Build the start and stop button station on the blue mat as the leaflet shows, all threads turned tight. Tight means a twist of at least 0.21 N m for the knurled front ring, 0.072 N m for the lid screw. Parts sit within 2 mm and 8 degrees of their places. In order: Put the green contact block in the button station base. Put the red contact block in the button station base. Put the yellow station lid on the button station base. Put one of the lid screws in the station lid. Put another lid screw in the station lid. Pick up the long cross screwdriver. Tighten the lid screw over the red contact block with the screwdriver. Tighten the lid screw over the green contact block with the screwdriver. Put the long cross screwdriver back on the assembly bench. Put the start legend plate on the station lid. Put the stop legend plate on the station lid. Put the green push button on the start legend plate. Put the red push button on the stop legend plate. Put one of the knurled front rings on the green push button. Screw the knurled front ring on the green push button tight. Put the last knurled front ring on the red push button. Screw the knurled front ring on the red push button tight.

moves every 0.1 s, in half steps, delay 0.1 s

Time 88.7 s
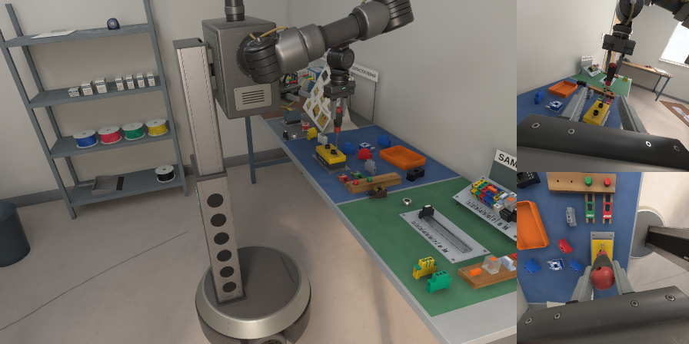C529 R567621563499600500408499460032e592527513 L542616616557506418418500443054e463575709

R502506499500632500500
R502506499499632498500e503512500
R502506499500622500500e495490506
R502506499500582500500
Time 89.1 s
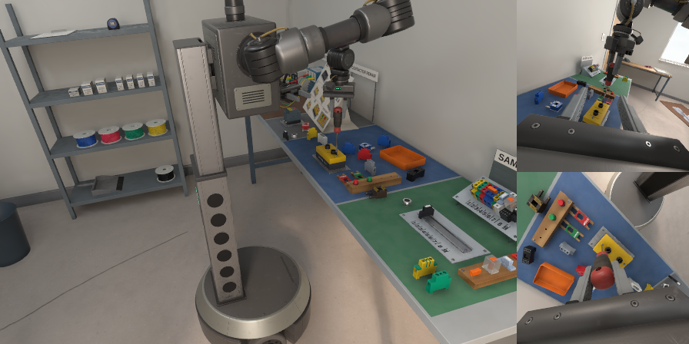C529 R567621563499600501410499544032e592529512 L542616616557506418418500443054e463575709

R502506499499536498500
hold
hold
hold
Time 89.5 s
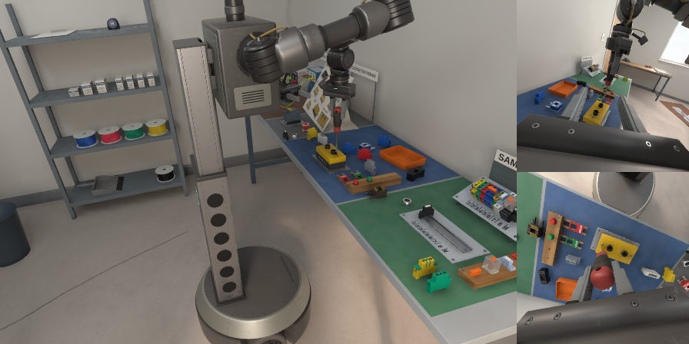C529 R567621563499600501424499565032e592527512 L542616616557506418418500443054e463575709

R500500497
R500496497500494500500
R502496499500452500500e495486504
R500496500500408500500
R500498500499382498500
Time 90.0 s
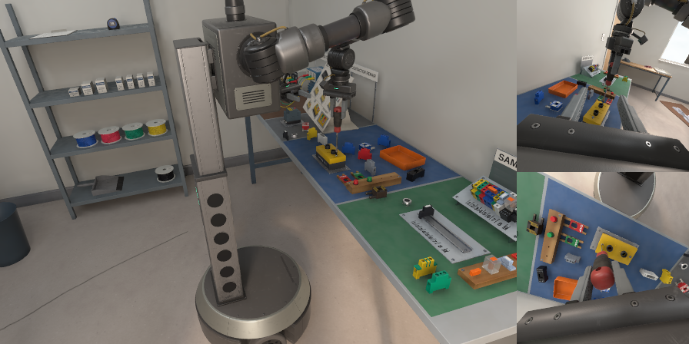C529 R567621563499600501418498557032e592526512 L542616616557506418418500443054e463575709

R497498500500374500500
R500500500500374500500e493484508
R502500499500374500500
R502500499500374500500
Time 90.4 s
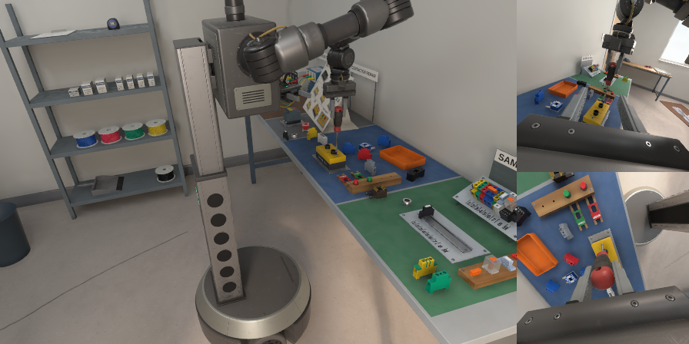C529 R567620563498600500403498477032e591523513 L542616616557506418418500443054e463575709

R499498498500372500500
R499500498500374500500e493484510
R500500500500374500500
R502500499500374500500
